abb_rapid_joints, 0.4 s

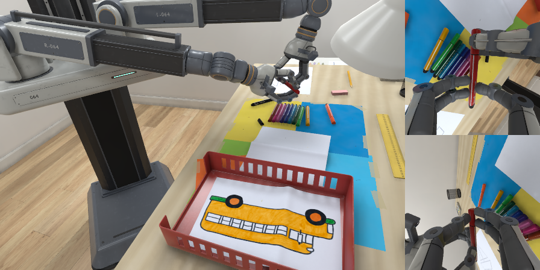R joints -56 79 246 49 -26 123, 463 582 122, 18 87 -47, -9 -46 -88, 5, tips 0 -11 144, 12 10 146, -12 10 146. L joints 55 87 214 9 -107 25, 398 602 114, -7 -36 -93, -18 -91 37, 7, tips 0 12 129, 12 -11 131, -12 -11 131. Torso joints 600. Camera 1088 67 496, -80 26 -55, 38 92 -12
T_ROB_R: MoveAbsJ [-55.7,78.5,246.3,49.0,-26.4,122.9], vmax, fine, tool0;
T_ROB_R: g_MoveTo 4.7;
T_ROB_R: Set_thumb [0.0,-11.4,144.4];
T_ROB_R: Set_index [11.5,10.3,146.2];
T_ROB_R: Set_middle [-11.5,10.4,146.0];
T_ROB_L: MoveAbsJ [55.0,87.5,213.9,9.2,-106.9,25.2], vmax, fine, tool0;
T_ROB_L: g_MoveTo 6.6;
T_ROB_L: Set_thumb [0.0,12.5,128.9];
T_ROB_L: Set_index [11.5,-11.1,130.8];
T_ROB_L: Set_middle [-11.5,-11.3,130.6];
Set_torso [600.3];

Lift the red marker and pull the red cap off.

T_ROB_R: MoveAbsJ [-55.3,78.6,247.9,49.3,-26.8,122.5], vmax, fine, tool0;
T_ROB_R: g_MoveTo 0.0;
T_ROB_R: Set_thumb [0.0,10.5,132.6];
T_ROB_R: Set_index [11.5,-7.1,138.0];
T_ROB_R: Set_middle [-11.5,-7.6,137.0];
T_ROB_L: MoveAbsJ [55.4,87.5,211.9,9.0,-106.9,24.8], vmax, fine, tool0;
T_ROB_L: g_MoveTo 0.0;
T_ROB_L: Set_thumb [0.0,2.5,122.9];
T_ROB_L: Set_index [11.5,-2.1,125.8];
T_ROB_L: Set_middle [-11.5,-2.2,125.7];
